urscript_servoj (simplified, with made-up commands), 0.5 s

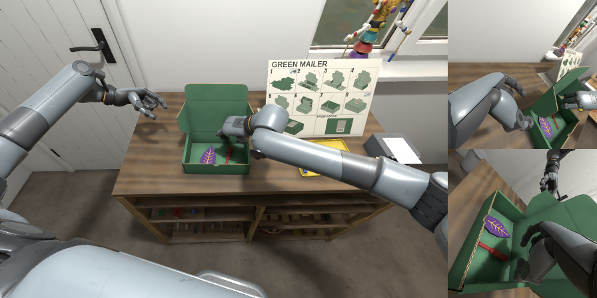R joints 60 34 -75 98 47 -40 0, 572 105 875, 34 2 -94, 17 98 8, 14, tips 17 25 107, 26 67 109, 6 44 75, -13 41 66. L joints 13 68 -6 84 119 -65 14, 561 373 956, -17 -84 -52, -97 6 22, 28, tips 17 -15 124, 26 -77 125, 6 -43 75, -13 -41 67. Torso joints 656. Base. Head 15 52. Camera 123 21 1404, 59 16 -79, 26 -97 0
right: servoj([1.0477, 0.5882, -1.3152, 1.7140, 0.8203, -0.6913, -0.0042])
right: rq_move(218)
right: set_thumb([0.017, 0.025, 0.107])
right: set_index([0.026, 0.067, 0.109])
right: set_middle([0.006, 0.044, 0.075])
right: set_ring([-0.013, 0.041, 0.066])
left: servoj([0.2215, 1.1944, -0.1131, 1.4707, 2.0787, -1.1340, 0.2450])
left: rq_move(180)
left: set_thumb([0.017, -0.015, 0.124])
left: set_index([0.026, -0.077, 0.125])
left: set_middle([0.006, -0.043, 0.075])
left: set_ring([-0.013, -0.041, 0.067])
set_torso([0.656])
set_base([0.000, 0.000, 0.0000])
set_head([0.2625, 0.9082])

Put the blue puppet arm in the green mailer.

right: servoj([1.0002, 0.9387, -1.2957, 1.9532, 1.0212, -0.6095, -0.1923])
right: rq_move(219)
right: set_thumb([0.018, 0.025, 0.108])
left: servoj([0.2243, 1.1907, -0.1159, 1.4650, 2.0769, -1.1351, 0.2417])
left: set_thumb([0.016, -0.015, 0.124])
left: set_ring([-0.013, -0.040, 0.067])
set_torso([0.657])
set_base([0.000, 0.000, -0.0006])
